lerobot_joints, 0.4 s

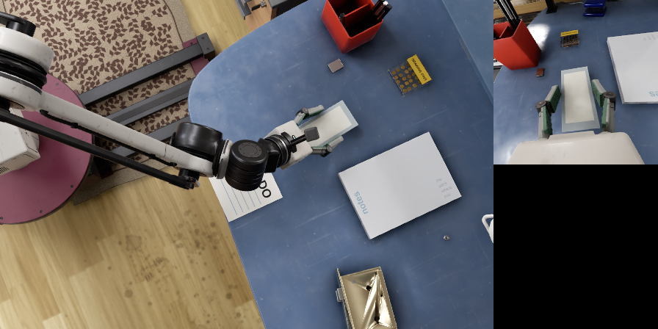R joints 40 46 141 46 56 119, 756 -417 808, 82 9 -57, 11 -99 0, 64. Torso joints 186. Camera 465 -599 2202, 7 13 -99, 91 -42 1
{"j1.pos": 40.1, "j2.pos": 46.1, "j3.pos": 140.8, "j4.pos": 46.1, "j5.pos": 55.6, "j6.pos": 118.7, "grip.pos": 51, "t1.pos": 186.0}

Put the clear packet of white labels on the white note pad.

{"j1.pos": 43.1, "j2.pos": 52.9, "j3.pos": 132.2, "j4.pos": 45.2, "j5.pos": 54.4, "j6.pos": 120.3, "grip.pos": 50, "t1.pos": 186.0}
